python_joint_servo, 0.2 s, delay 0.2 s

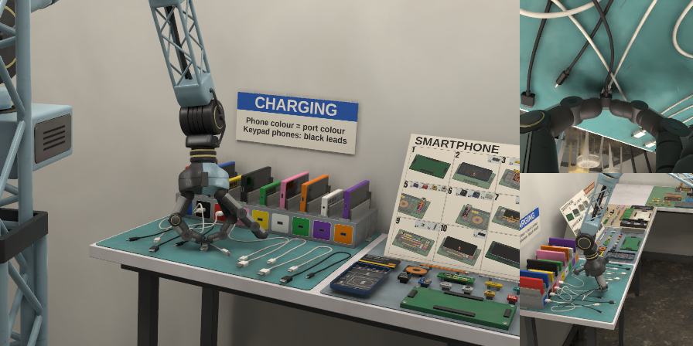R joints 15 57 -8 102 -8 33 63, 592 -264 20, -25 -11 -96, 24 -97 4, 8, tips 0 -18 158, 30 126 155, 0 14 161, -30 127 155. Torso joints 644. Camera -938 -542 495, 97 10 -20, 12 -99 5
arm.servo_j([0.266, 0.993, -0.137, 1.787, -0.133, 0.572, 1.104])
arm.gripper.move(0.008)
arm.move_thumb(0.000, -0.018, 0.158)
arm.move_index(0.030, 0.126, 0.155)
arm.move_middle(0.000, 0.014, 0.161)
arm.move_ring(-0.030, 0.127, 0.155)
torso.move(0.644)

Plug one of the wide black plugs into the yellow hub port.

arm.servo_j([0.266, 1.002, -0.137, 1.784, -0.132, 0.565, 1.103])
arm.gripper.move(0.000)
arm.move_thumb(0.000, -0.007, 0.152)
arm.move_middle(0.000, -0.003, 0.151)
